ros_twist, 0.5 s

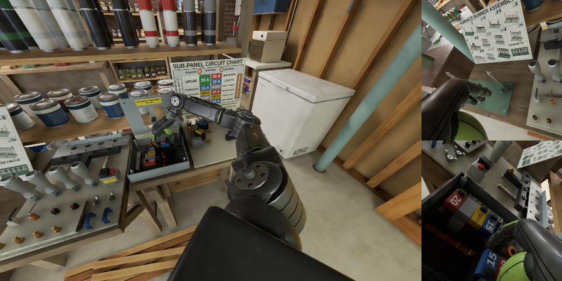R 511 -421 904, 0 -2 -100, 69 72 -2, 43, tips 15 18 124, 23 76 125, 6 76 125, -10 43 56, -22 42 51. L 574 137 1145, 0 0 -100, -100 0 0, 96, tips 15 12 123, 21 -106 124, 4 -106 125, -13 -107 122, -28 -104 102. Base. Head -61 40. Camera 64 -76 1355, 37 -67 -64, -88 -48 0

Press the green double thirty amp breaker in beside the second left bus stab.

right_twist: {linear: {x: -0.002, y: -0.001, z: 0.057}, angular: {x: 0.00, y: 0.00, z: 0.00}}
right_gripper: {position: 0.043}
right_thumb: {thumb_x: 0.000, thumb_y: 0.000, thumb_z: 0.000}
right_index: {index_x: 0.001, index_y: -0.002, index_z: 0.000}
right_middle: {middle_x: 0.000, middle_y: -0.003, middle_z: 0.000}
right_ring: {ring_x: 0.001, ring_y: -0.005, ring_z: 0.017}
right_little: {little_x: 0.000, little_y: -0.002, little_z: 0.008}
left_twist: {linear: {x: 0.000, y: 0.000, z: 0.000}, angular: {x: 0.00, y: 0.00, z: 0.00}}
left_gripper: {position: 0.096}
left_thumb: {thumb_x: 0.000, thumb_y: 0.000, thumb_z: 0.000}
left_index: {index_x: 0.000, index_y: 0.000, index_z: 0.000}
left_middle: {middle_x: 0.000, middle_y: 0.000, middle_z: 0.000}
left_ring: {ring_x: 0.000, ring_y: 0.000, ring_z: 0.000}
left_little: {little_x: 0.000, little_y: 0.000, little_z: 0.000}
cmd_vel: {linear: {x: 0.000, y: 0.000}, angular: {z: 0.000}}
head: {pan: 0.00, tilt: 0.00}
